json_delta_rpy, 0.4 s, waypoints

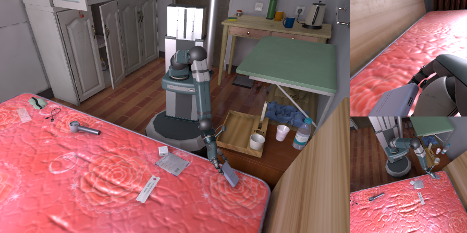R 621 385 34, 15 70 -70, 98 -21 0, 42, tips 14 8 124, 15 86 125, 6 44 66. Base. Camera 1474 367 906, -79 -22 -57, -27 96 1

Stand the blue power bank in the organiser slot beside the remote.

{"arm": {"position": {"x": -2.5, "y": 3.0, "z": 34.0}, "rotation": {"roll": -0.2, "pitch": 0.3, "yaw": 0.2}, "grip": 0.27, "thumb": {"thumb_x": 2.1, "thumb_y": 16.6, "thumb_z": -1.0}, "index": {"index_x": 2.0, "index_y": -16.6, "index_z": -1.0}, "middle": {"middle_x": 0.0, "middle_y": 0.0, "middle_z": -2.6}}}
